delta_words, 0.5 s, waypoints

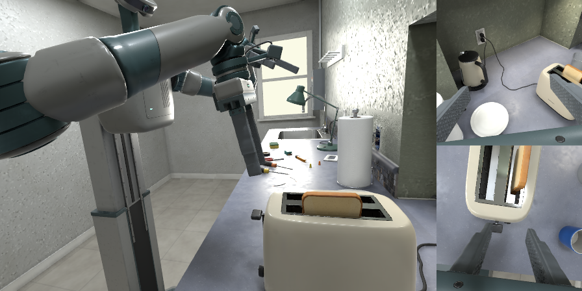R 64 138 453, 19 98 -6, -30 0 -95, 54. L 247 -82 892, 51 45 -73, -77 -12 -62, 128. Camera 1336, -2 20 98, 100 9 0

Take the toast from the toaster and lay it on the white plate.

R right 107 down 25 near 34 tipaway 0 L right 0 tipaway 0
